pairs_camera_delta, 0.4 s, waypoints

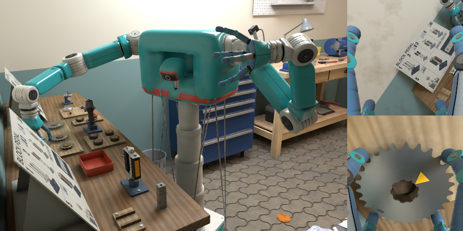R -558 120 1146, 2 94 34, 82 18 -54, 112, tips 0 -63 124, 62 0 124, 0 62 123, -63 0 124. L 128 -157 761, -100 10 1, -2 -29 96, 126, tips 0 73 123, 73 0 123, 0 -73 123, -73 0 123. Base. Camera 1397, -2 -94 -34

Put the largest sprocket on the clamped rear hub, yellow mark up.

R: position x=+62 y=-120 z=+82 rotation rx=+0.2 ry=+9.8 rz=+3.6 grip=-15 thumb thumb_x=+0 thumb_y=+2 thumb_z=+1 index index_x=-5 index_y=+0 index_z=+1 middle middle_x=+0 middle_y=-6 middle_z=+1 ring ring_x=+5 ring_y=+0 ring_z=+1 | L: position x=+0 y=+0 z=+1 rotation rx=-0.1 ry=+0.0 rz=+0.0 | base forward=+0 left=+0 turn_left=+0.0
